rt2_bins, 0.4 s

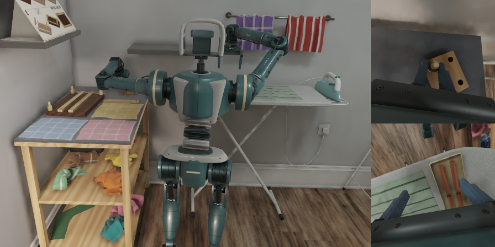R 389 -150 251, 0 0 -100, 0 100 0, 110. L 564 543 63, 58 -4 -81, -8 -100 -1, 22. Base. Camera -1487 -74 660, 92 8 -39, 10 -99 3

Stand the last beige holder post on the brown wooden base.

0 128 128 128 128 128 128 0 108 129 139 128 128 134 229 128 128 128
